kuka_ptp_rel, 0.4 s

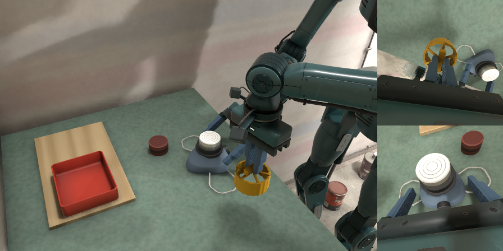R joints 22 8 -50 90 -17 -63 52, 540 -17 49, 79 7 -61, 9 -100 1, 110. L joints 82 31 -88 76 -96 86 65, 546 178 161, -1 1 -100, 34 -94 -1, 11. Torso joints 507. Base. Camera 840 606 649, -26 -75 -61, -94 33 0

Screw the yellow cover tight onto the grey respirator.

R: PTP_REL {A1 0.14, A2 -0.26, A3 -1.13, A4 -4.58, A5 -3.31, A6 4.64, A7 4.14}
L: PTP_REL {A1 -0.25, A2 -9.84, A3 -0.16, A4 -6.00, A5 -0.59, A6 -0.03, A7 3.43}
L: GRIP(0.0)
